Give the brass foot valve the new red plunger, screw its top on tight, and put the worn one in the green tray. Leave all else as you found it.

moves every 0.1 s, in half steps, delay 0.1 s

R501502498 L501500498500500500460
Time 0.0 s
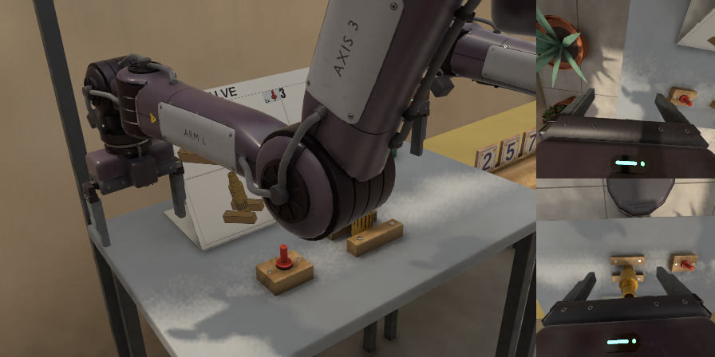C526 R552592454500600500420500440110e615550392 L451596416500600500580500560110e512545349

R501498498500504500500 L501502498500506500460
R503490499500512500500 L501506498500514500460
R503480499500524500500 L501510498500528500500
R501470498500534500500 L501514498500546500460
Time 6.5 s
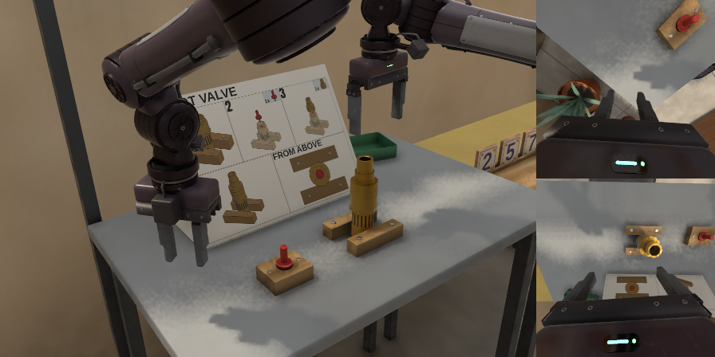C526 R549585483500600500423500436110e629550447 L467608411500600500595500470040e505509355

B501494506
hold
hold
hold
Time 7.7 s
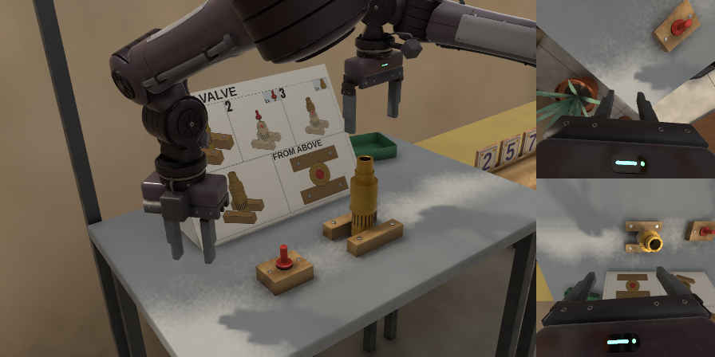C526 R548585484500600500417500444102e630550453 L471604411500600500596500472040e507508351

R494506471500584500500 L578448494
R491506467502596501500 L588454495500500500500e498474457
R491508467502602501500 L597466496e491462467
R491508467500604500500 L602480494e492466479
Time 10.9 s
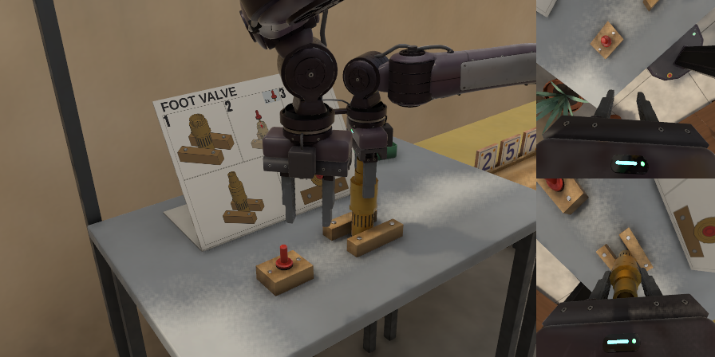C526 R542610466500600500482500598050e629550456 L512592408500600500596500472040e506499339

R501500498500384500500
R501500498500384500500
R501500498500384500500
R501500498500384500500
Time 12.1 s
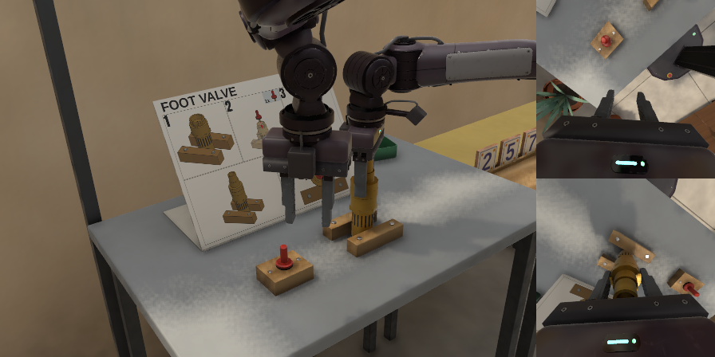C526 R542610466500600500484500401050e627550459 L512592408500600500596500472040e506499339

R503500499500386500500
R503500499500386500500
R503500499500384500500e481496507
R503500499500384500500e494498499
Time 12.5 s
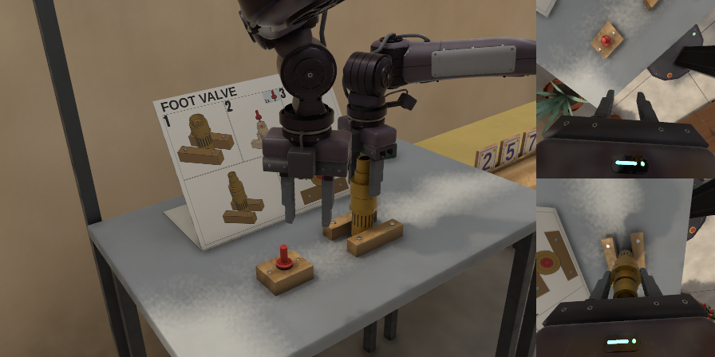C526 R542610466500600500567500426050e622549462 L512592408500600500596500472040e506499339

R503500499500384500500e495498496
R503500499500384500500e495500496
R503500499500386500500e499500493
R503500499500386500500e498500495
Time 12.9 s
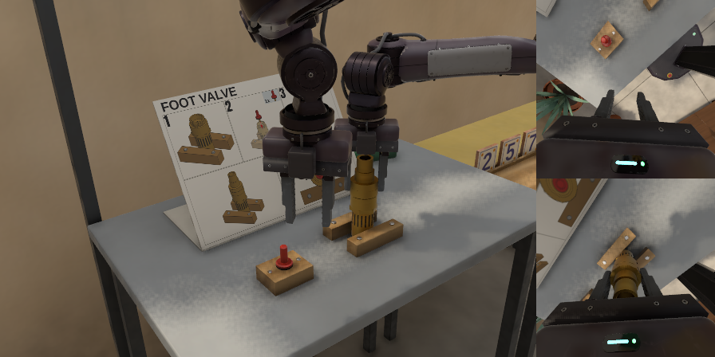C526 R542610466500600500600500507050e622549462 L512592408500600500596500472040e506499339

R502500501500384500500e498500495
R502500501500384500500e500500496
R502500501500388500500e497500497
R503500499500410500500e497500497
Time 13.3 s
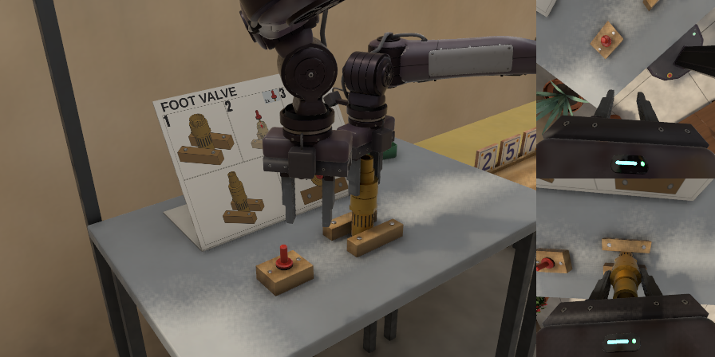C526 R542610466500600500558500581050e622549461 L512592408500600500596500472040e506499339

R503500499500438500512
R501500498500466500500e497500497
R501500498500488500500
hold
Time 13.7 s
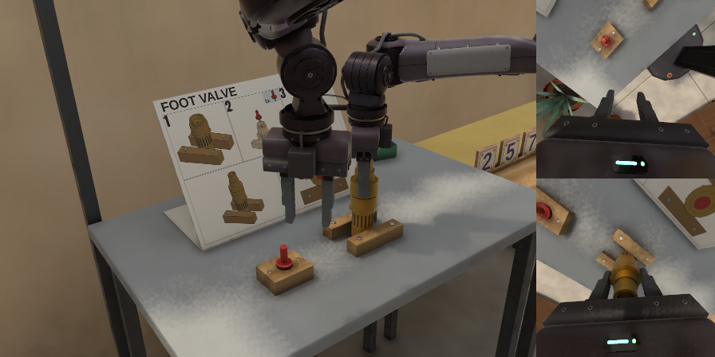C526 R542610466500600500522500598050e622549461 L512592408500600500596500472040e506499339

hold
R503500499500500500500
hold
hold
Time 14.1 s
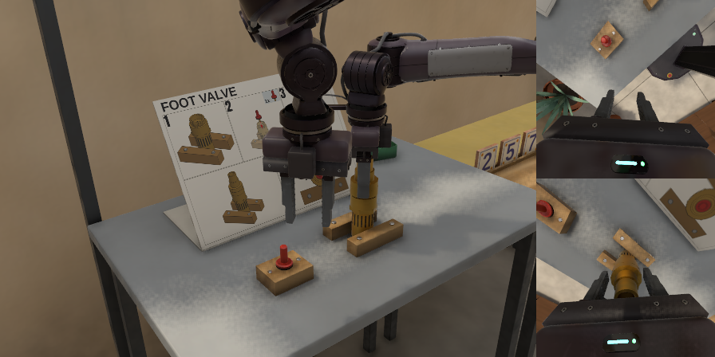C526 R542609466500600500520500598062e622549461 L512592408500600500596500472040e506499339

R502502501
hold
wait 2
R503502499500524500500
R503502499500554500500
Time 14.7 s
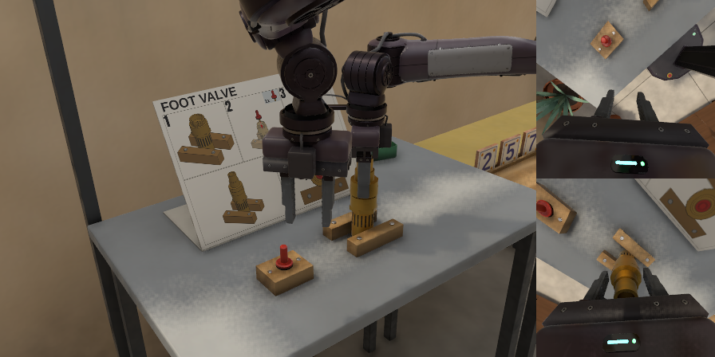C526 R542609466500600500523500597062e622549461 L512592408500600500596500472040e506499339

R502502501500582500500
R502502501502604501500
R503502499502614501500
R503500499500616500500
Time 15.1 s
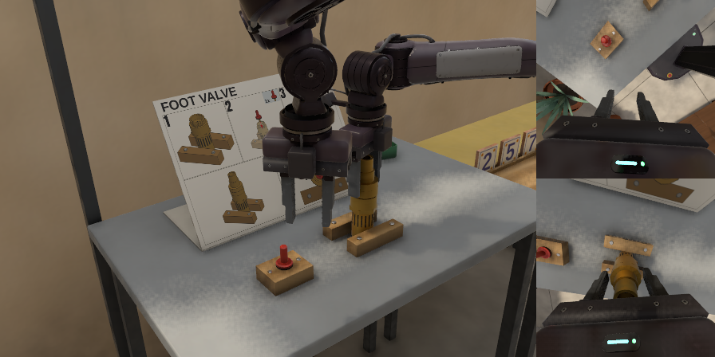C526 R542610466500600500580500561062e627550458 L512592408500600500596500472040e506499339

R503500499500616500500
R501502498502614501500
R500502500502614501500
R502502501500614500500
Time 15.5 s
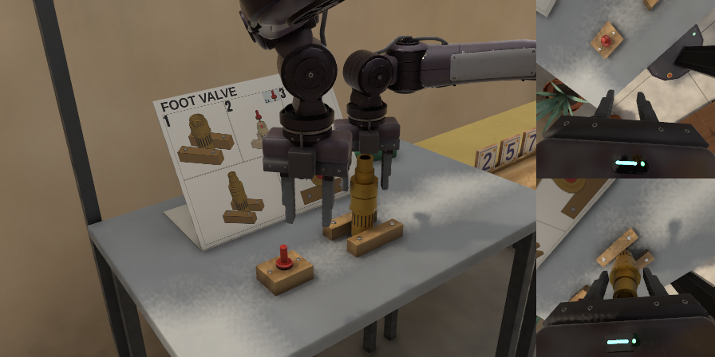C526 R542610466500600500599500486062e630550457 L512592408500600500596500472040e506499339

R504502502500614500500
R502502501502616501500
R503502499502614501500
R502502501500614500500
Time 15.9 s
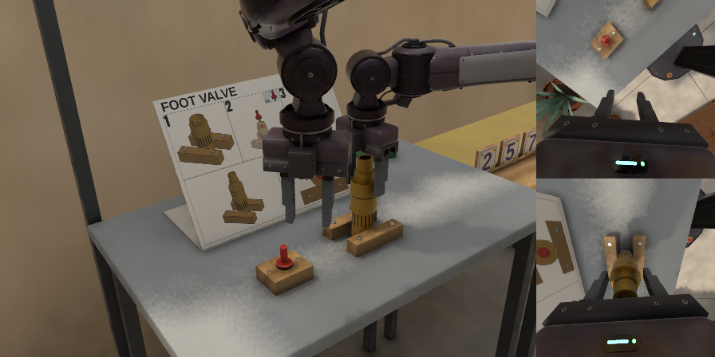C526 R542610466500600500541500409062e632550457 L512592408500600500596500472040e506499339

R502502501500614500500
R501500498500614500500
R502500501500616500500
R502502501500616500500
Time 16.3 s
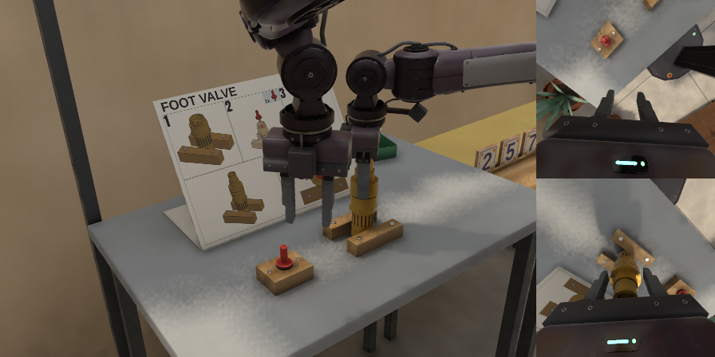C526 R542610466500600500454500411062e630550456 L512592408500600500596500472040e506499339

R503502499500614500500
R503502499501614498500
R501502498501614498500
R500500500502616501500
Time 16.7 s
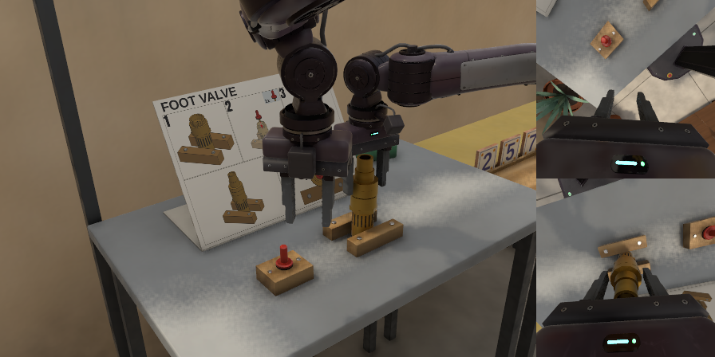C526 R542610466500600500402500480062e626550456 L512592408500600500596500472040e506499339

R502502501502616501500
R502502501500614500500
R503500499500614500500e477496494
R503502499500614500500e491498500
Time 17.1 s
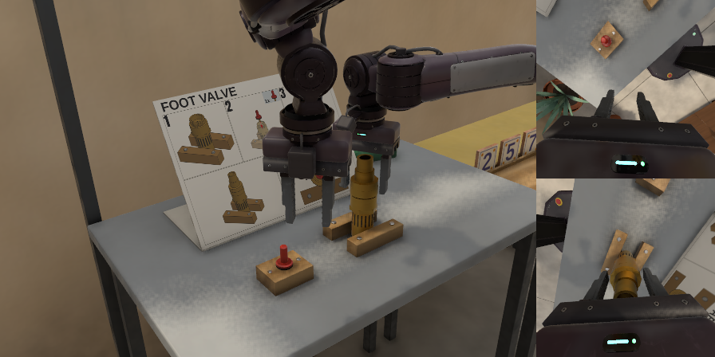C526 R542610466500600500423500564062e621549454 L512592408500600500596500472040e506499339

R502502501500614500500e497500503
R504502502500612500500e498500504
R502502501500590500500e503500503
R503502499500562500460
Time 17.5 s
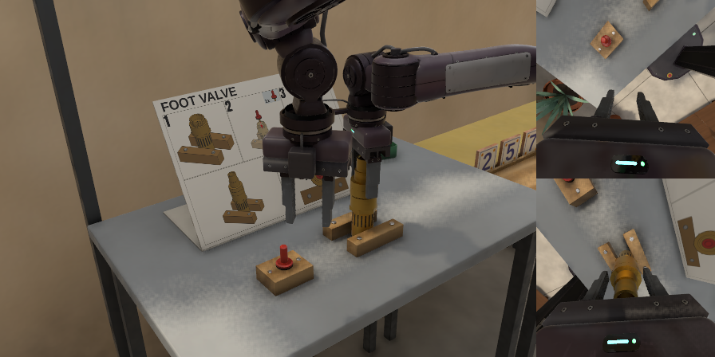C526 R542610466500600500498500600062e621549454 L512592408500600500596500472040e506499339

R503502499500534500460
R500502500500512500460
R502502501
R502500501500500500460
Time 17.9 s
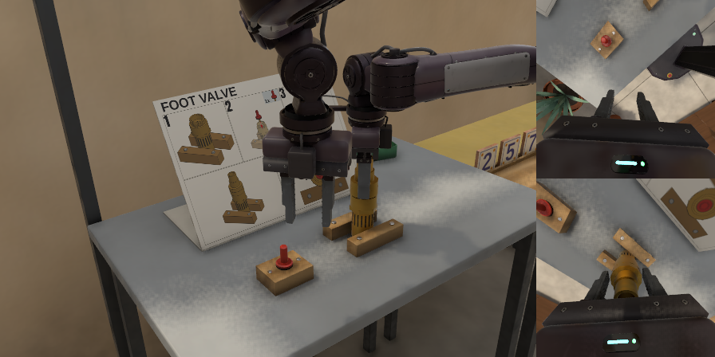C526 R542610466500600500520500598050e620549453 L512592408500600500596500472040e506499339

R503500499500500500490
R503500499500500500490
R503500499500500500490
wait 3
R503500499500474500500
R503500499500446500500
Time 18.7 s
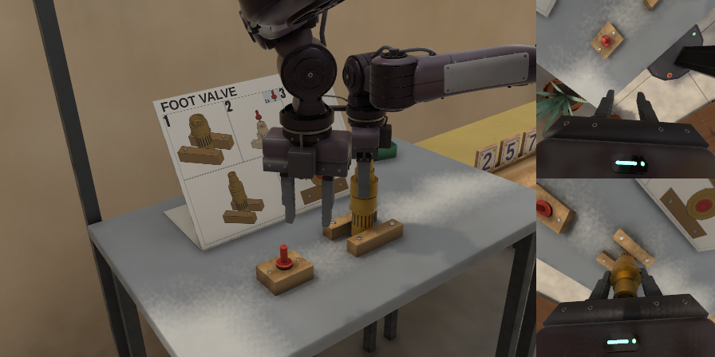C526 R542610466500600500512500599050e621549454 L512592408500600500596500472040e506499339

R503500499500418500500
R503500499500394500500
R503500499500384500500
R503500499500384500500
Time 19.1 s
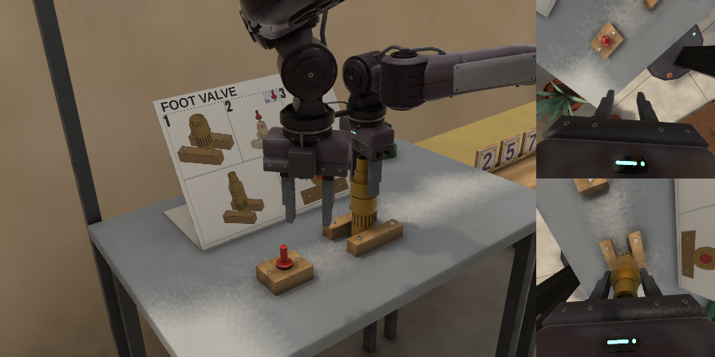C526 R542610466500600500442500581050e626550456 L512592408500600500596500472040e506499339

R503500499500384500500
R503500499500384500500
R503500499500384500500
R503500499500384500500
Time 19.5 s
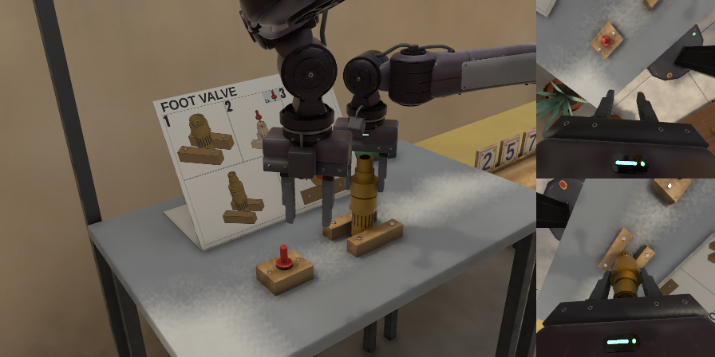C526 R542610466500600500401500516050e629550457 L512592408500600500596500472040e506499339

R503500499500384500500
R503500499498384499500
R503500499498386499500
R503500499500386500500
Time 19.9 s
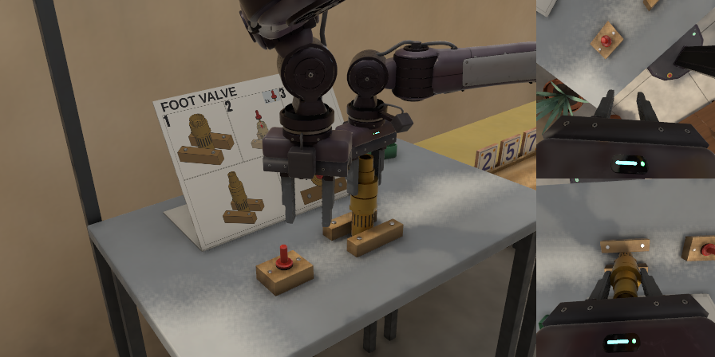C526 R542610466500600500434500425050e632550457 L512592408500600500596500472040e506499339

R503500499500384500500
R503500499500384500500
R503500499500386500500
R501500498500386500500
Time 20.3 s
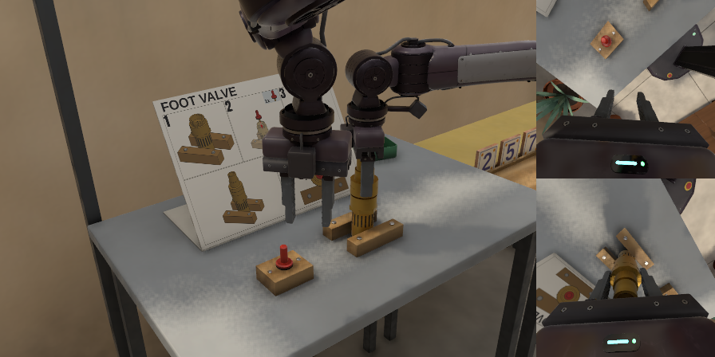C526 R542610466500600500506500400050e631550457 L512592408500600500596500472040e506499339

R501500498500384500500
R501500498500384500500e472498507
R503500499500384500500
R503500499500384500500
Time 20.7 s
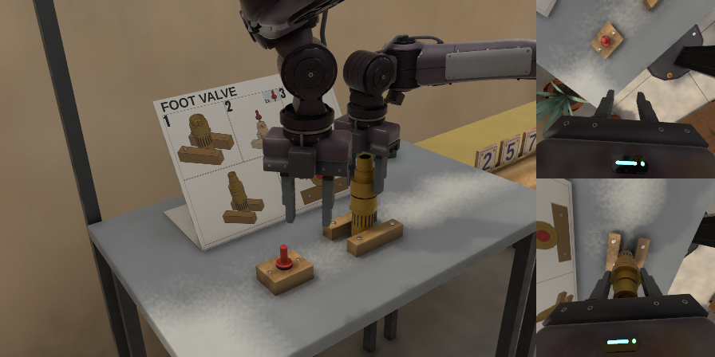C526 R542610466500600500588500452050e626550459 L512592408500600500596500472040e506499339

R503500499500386500500
R503500499500386500500
R503500499500384500500e485496504
R503500499500384500500e495498496
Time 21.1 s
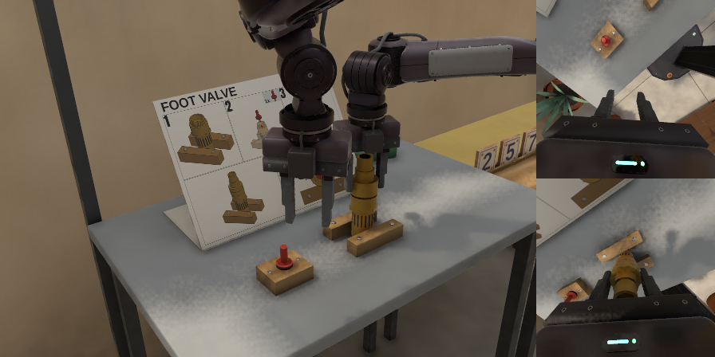C526 R542609466500600500592500539050e622549461 L512592408500600500596500472040e506499339

R503500499500384500500e495500496
R503500499500388500500e498500495
R503500499500412500500
R503500499500438500512e498500495
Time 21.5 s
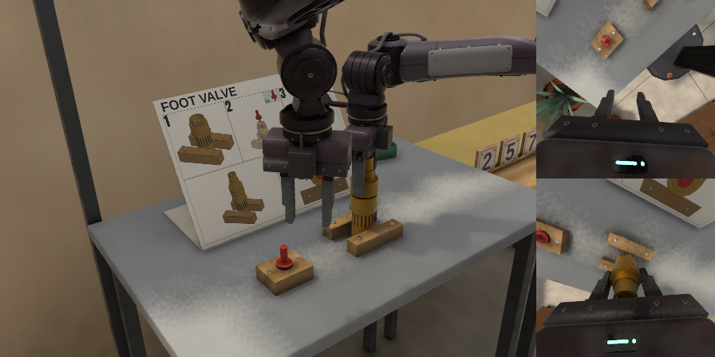C526 R542609466500600500542500591050e622549461 L512592408500600500596500472040e506499339

R503500499500466500500
R503500499500488500500
hold
hold
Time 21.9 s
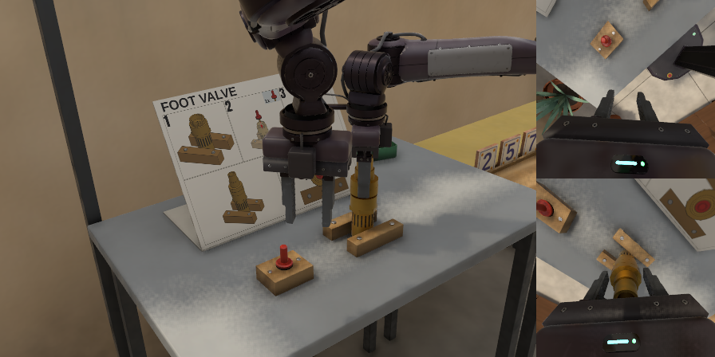C526 R542609466500600500520500598062e622549461 L512592408500600500596500472040e506499339

hold
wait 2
R502500501500526500500
R503500499500554500500
R503502499500582500500
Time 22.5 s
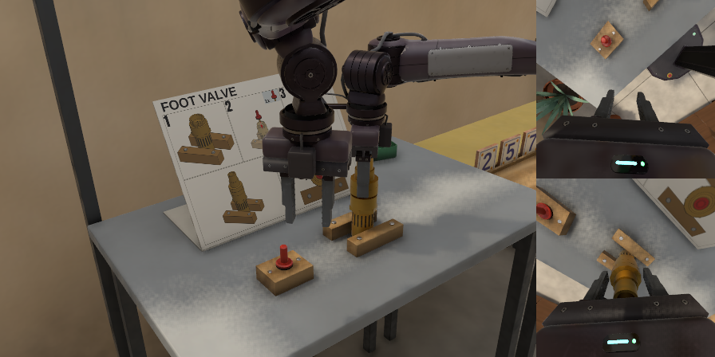C526 R542609466500600500534500594062e623549459 L512592408500600500596500472040e506499339

R503502499502604501500
R502502501502614501500
R502502501500614500500
R501500498500614500500
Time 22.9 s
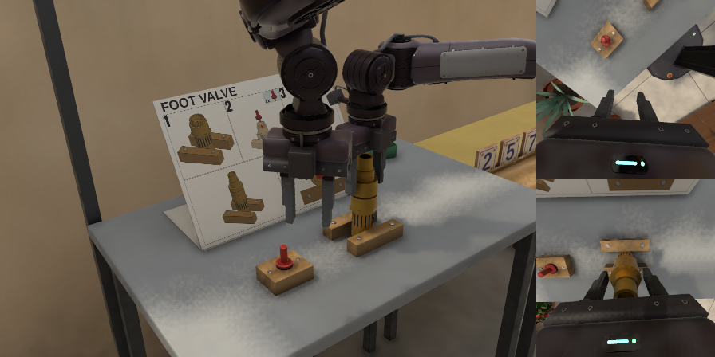C526 R542609466500600500591500541062e627550457 L512592408500600500596500472040e506499339

R502502496502616501500
R502502501502616501500
R502502501500614500500
R502500501500614500500
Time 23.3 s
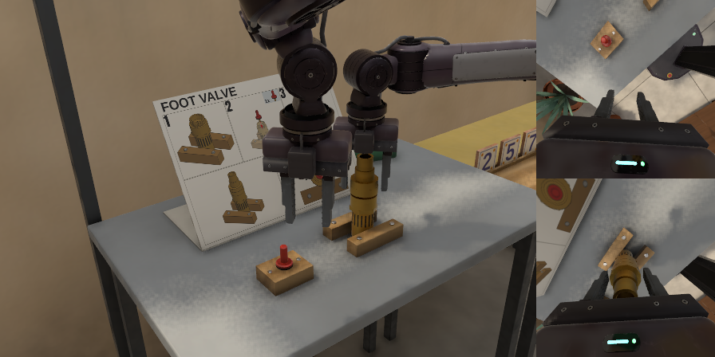C526 R542609466500600500589500454062e631550456 L512592408500600500596500472040e506499339

R503500499502614501500
R503502499502614501500
R502502501500616500500
R502502501500616500500
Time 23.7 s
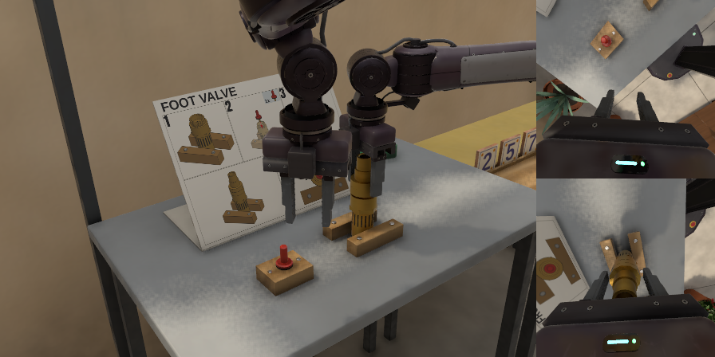C526 R542609466500600500531500405062e632550457 L512592408500600500596500472040e506499339

R501502498500614500500
R502500501500614500500
R502500501502614501500
R502502501502614501500
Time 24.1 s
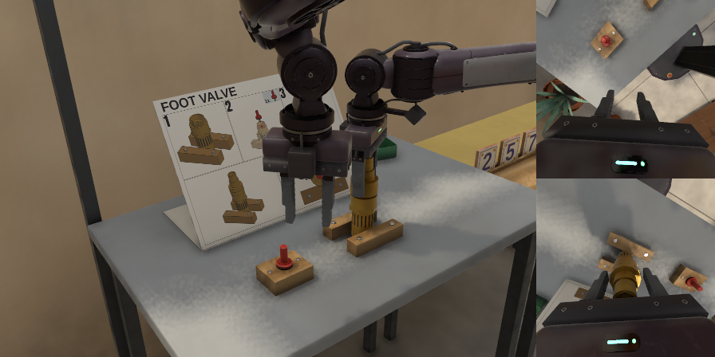C526 R542609466500600500445500417062e631550456 L512592408500600500596500472040e506499339

R502502501500616500500
R503500499500616500500
R501500498500614500500e466496497
R501502498500614500500
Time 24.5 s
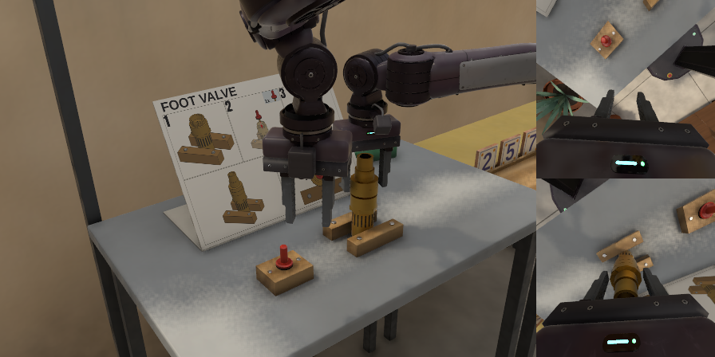C526 R542609466500600500400500492062e627550456 L512592408500600500596500472040e506499339

R503502499500614500500
R502502501500616500500e485498500
R502500501500616500500e497500505
R504502502500614500500e500498504
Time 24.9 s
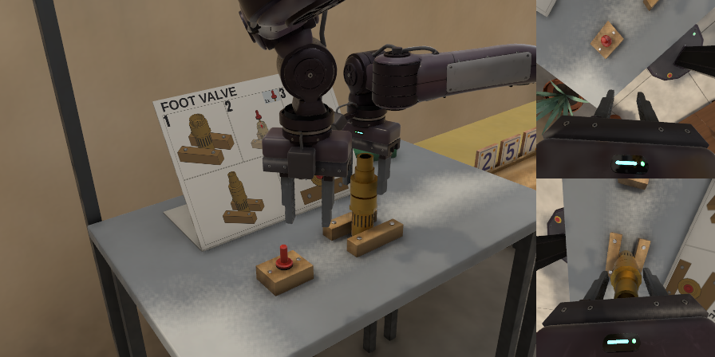C526 R542609466500600500440500580062e621549455 L512592408500600500596500472040e506499339

R502502501500610500500e499498502
R503502499500590500500e497500501
R503500499500564500460e499500502
R503502499500534500460
